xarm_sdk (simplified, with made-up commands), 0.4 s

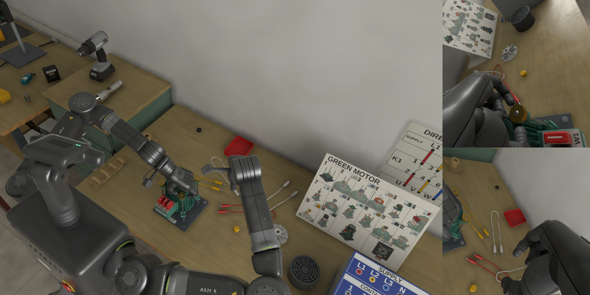R 423 -252 351, 0 0 -100, 82 57 0, 20, tips 15 22 124, 15 71 125, 7 44 74, -10 40 66, -21 39 60. L 372 -82 173, 0 0 -100, -37 93 0, 20, tips 17 -23 107, 17 -72 108, 7 -43 74, -10 -41 65, -22 -40 58. Base. Camera -146 -537 1225, 57 34 -75, 56 -83 5
right.set_servo_cartesian([423.4, -252.3, 351.0, 179.8, -0.2, 125.0])
right.set_gripper_position(180)
right.move_thumb(15.5, 22.2, 124.1)
right.move_index(15.2, 71.3, 125.5)
right.move_middle(6.6, 43.9, 74.1)
right.move_ring(-10.1, 40.2, 66.1)
right.move_little(-21.4, 39.0, 59.8)
left.set_servo_cartesian([372.1, -81.8, 172.5, 179.8, 0.0, -158.1])
left.set_gripper_position(176)
left.move_thumb(17.1, -22.6, 106.6)
left.move_index(16.9, -71.8, 107.7)
left.move_middle(6.6, -43.1, 73.9)
left.move_ring(-9.8, -40.7, 65.0)
left.move_little(-21.8, -39.6, 57.6)
base.move(0.0, 0.0, 0.0)

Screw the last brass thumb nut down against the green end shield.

right.set_servo_cartesian([423.5, -252.2, 350.9, 179.8, -0.3, 125.0])
right.move_thumb(15.5, 22.3, 124.1)
right.move_index(15.1, 71.2, 125.3)
right.move_middle(6.5, 43.9, 74.1)
right.move_ring(-10.1, 40.3, 66.3)
right.move_little(-21.2, 39.0, 59.8)
left.set_servo_cartesian([370.6, -82.1, 172.2, 179.8, 0.0, -132.2])
left.set_gripper_position(172)
left.move_thumb(17.0, -22.9, 106.7)
left.move_index(16.7, -71.8, 107.7)
left.move_middle(6.6, -43.1, 74.1)
left.move_ring(-9.8, -39.8, 65.8)
left.move_little(-21.7, -39.7, 58.4)
base.move(-0.1, 0.0, 0.0)
